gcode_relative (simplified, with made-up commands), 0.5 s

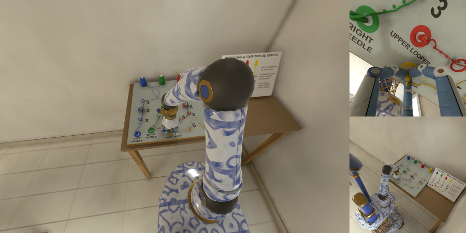R 407 120 794, 1 1 -100, 19 -98 0, 6, tips 0 -9 132, 10 6 132, -10 6 132. Base. Head -6 51. Camera 15 142 1427, 62 -7 -78, -11 -99 0

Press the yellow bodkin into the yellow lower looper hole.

G91 G1 X0.1 Y0.2 Z-5.8 A0.0 B0.0 C0.0 S0.0
